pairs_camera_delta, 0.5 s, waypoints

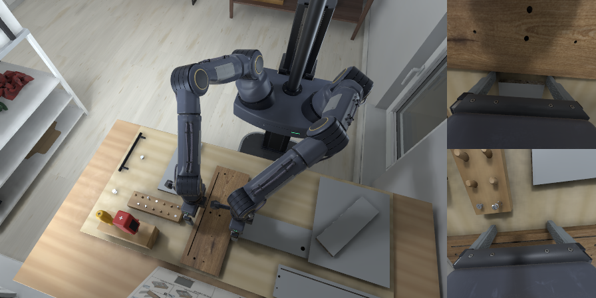R -101 222 986, 2 51 86, 32 -82 48, 110. L 59 269 956, 2 50 86, 32 -82 47, 110. Base. Camera 988, -2 -51 -86

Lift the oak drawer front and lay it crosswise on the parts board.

R: position x=+13 y=+5 z=+1 rotation rx=-0.1 ry=+0.0 rz=+0.1 | L: position x=-12 y=-2 z=+4 rotation rx=-0.1 ry=-0.1 rz=-0.4 | base forward=+0 left=+0 turn_left=+0.0
